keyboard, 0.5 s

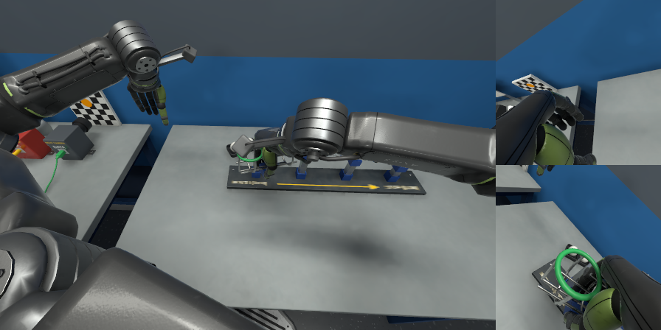R 39 357 307, -5 100 1, -32 -2 95, 24, tips 15 24 124, 21 62 126, 4 63 125, -12 57 122, -28 83 109. L -245 324 473, -2 100 -5, 51 -4 -86, 51, tips 15 -14 124, 22 -79 126, 4 -80 126, -13 -79 121, -27 -82 109. Base. Camera 1386, 0 75 66, 100 0 0

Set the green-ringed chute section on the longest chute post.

R> a15 r9 w91 i1 e20 j1 x15
